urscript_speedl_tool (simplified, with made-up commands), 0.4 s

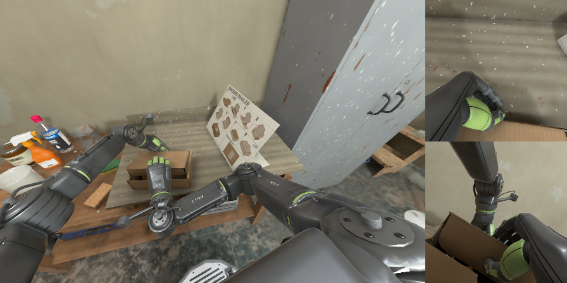R -226 465 337, -31 60 74, -14 -80 58, 33, tips 15 22 124, 21 70 125, 4 71 125, -13 71 122, -27 73 109. L -230 515 490, 64 77 -3, 41 -36 -84, 4, tips 15 -38 124, 21 -56 126, 4 -56 125, -12 -57 121, -28 -59 109. Base. Head -24 43. Camera 661, 0 68 73, 100 0 0

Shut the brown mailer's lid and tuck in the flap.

right: speedl(in_tool([-0.003, -0.012, -0.017, 0.25, -0.04, -0.01]), a=5)
right: rq_move(173)
right: set_thumb([0.002, 0.002, 0.001])
right: set_index([0.000, 0.000, 0.000])
right: set_middle([0.001, 0.000, 0.001])
right: set_ring([0.000, 0.003, 0.000])
right: set_little([0.000, 0.002, 0.000])
left: speedl(in_tool([0.000, -0.001, 0.000, 0.00, 0.00, 0.00]), a=5)
left: rq_move(239)
left: set_thumb([0.000, 0.000, 0.000])
left: set_index([0.000, 0.000, 0.000])
left: set_middle([0.000, 0.000, 0.000])
left: set_ring([0.000, 0.000, 0.000])
left: set_little([0.000, 0.000, 0.000])
set_base([0.000, 0.000, 0.000])
set_head([0.00, 0.00])
